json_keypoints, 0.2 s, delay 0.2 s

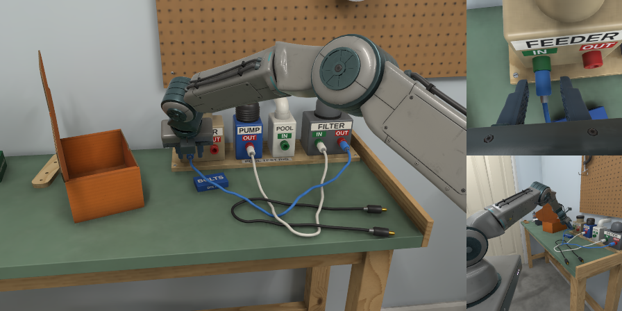R 532 633 882, 54 20 -81, 36 -93 1, 36. Camera -286 276 1333, 85 26 -46, 29 -96 -1
{"arm": {"points": [466.3, 608.8, 979.6, 521.6, 659.0, 881.6, 541.8, 606.9, 882.2]}}

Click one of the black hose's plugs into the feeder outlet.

{"arm": {"points": [431.5, 581.1, 1020.4, 494.3, 622.0, 922.6, 505.1, 567.2, 922.6]}}
